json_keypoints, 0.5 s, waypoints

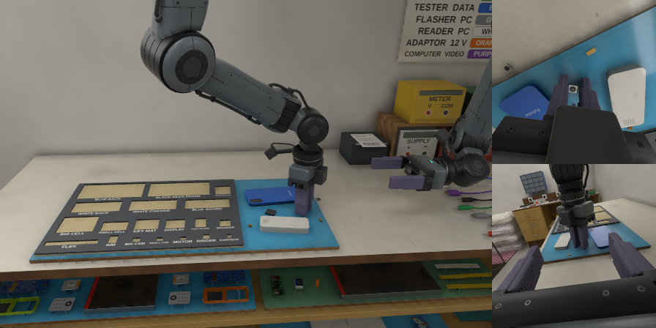R 86 -206 115, 37 93 0, 93 -37 0, 94. L 161 -33 24, 0 -1 -100, -52 85 -1, 19. Base. Camera -499 472 499, 81 -42 -40, -46 -89 1
{"right": {"points": [40.9, -317.2, 114.8, 33.0, -184.6, 114.6, 138.7, -227.3, 114.7]}, "left": {"points": [161.5, -32.0, 144.0, 151.2, -16.7, 23.8, 171.5, -49.9, 24.1]}, "base": [0.0, 0.0, 0.000]}

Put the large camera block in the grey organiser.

{"right": {"points": [41.1, -317.1, 115.0, 33.2, -184.5, 114.8, 138.9, -227.2, 114.9]}, "left": {"points": [161.9, -31.5, 143.0, 154.1, -20.2, 22.9, 169.4, -45.3, 23.2]}}
